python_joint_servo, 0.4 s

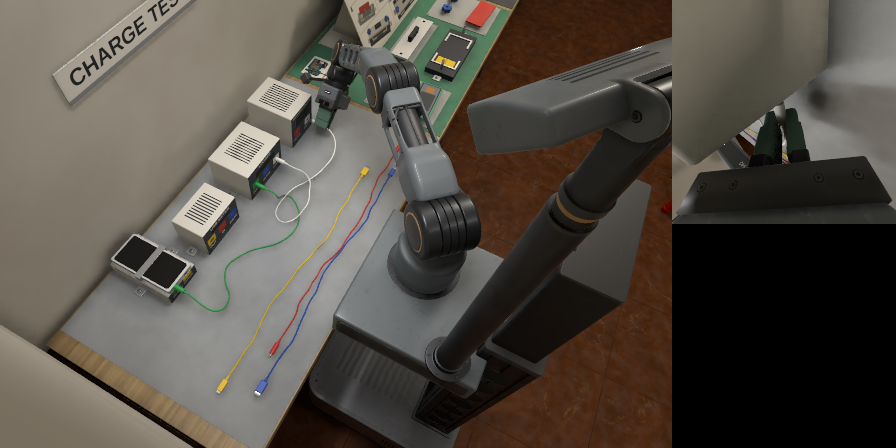R joints 46 72 52 28 89 -55, 482 -311 50, 1 67 -74, 0 -74 -67, 9. Torso joints 541. Base. Camera 41 520 1050, 22 -48 -85, -88 -47 4
arm.servo_j([0.805, 1.253, 0.916, 0.490, 1.546, -0.960])
arm.gripper.move(0.009)
torso.move(0.541)
base.move(0.000, 0.000, 0.000)

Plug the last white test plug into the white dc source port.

arm.servo_j([0.795, 1.281, 0.859, 0.500, 1.563, -0.933])
arm.gripper.move(0.000)
